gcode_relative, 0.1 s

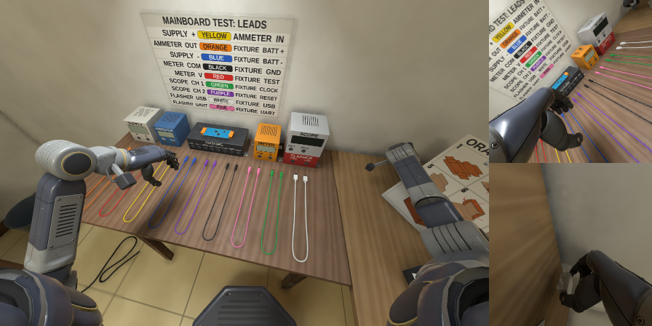R 611 -676 806, -5 -74 -67, 99 -13 7, 22, tips 15 20 124, 15 67 125, 6 45 63, -10 43 56, -22 42 51. L 448 240 933, 12 -8 -99, -84 52 -14, 53, tips 15 -13 124, 21 -81 125, 4 -80 125, -12 -82 121, -28 -84 109. Base. Head 0 48. Camera 112 -1 1360, 67 0 -75, 0 -100 0

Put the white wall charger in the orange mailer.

T1 G91 G1 X0.0 Y2.4 Z0.5 A0.0 B0.0 C0.0 S6.6
T2 G91 G1 X0.0 Y0.0 Z0.0 A0.0 B0.0 C0.0 S53.0
